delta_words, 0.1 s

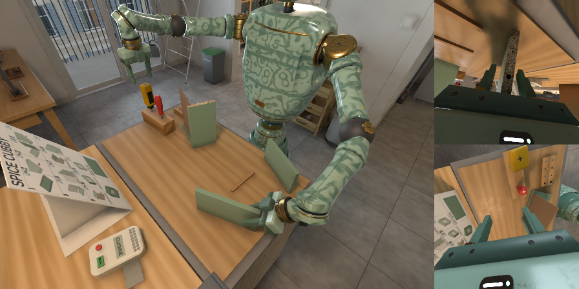R -312 383 814, -1 100 1, 69 0 72, 66. L 100 615 329, -64 72 28, -39 1 -92, 44. Base. Camera 704, 0 68 73, 100 1 0

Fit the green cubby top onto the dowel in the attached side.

R right 0 L left 8 down 8 away 3 tipaway 0 B500500500
